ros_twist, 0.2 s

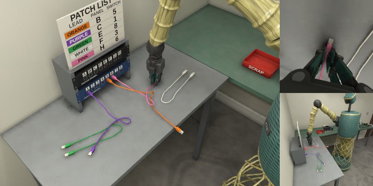R 625 -457 21, -2 -7 -100, -96 29 0, 12. Base. Camera 496 615 1029, 14 -68 -72, -98 -18 -2

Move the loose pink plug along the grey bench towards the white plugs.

twist: {linear: {x: -0.002, y: -0.002, z: -0.004}, angular: {x: 0.00, y: 0.00, z: 0.00}}
gripper: {position: 0.028}
cmd_vel: {linear: {x: 0.000, y: 0.000}, angular: {z: 0.00}}
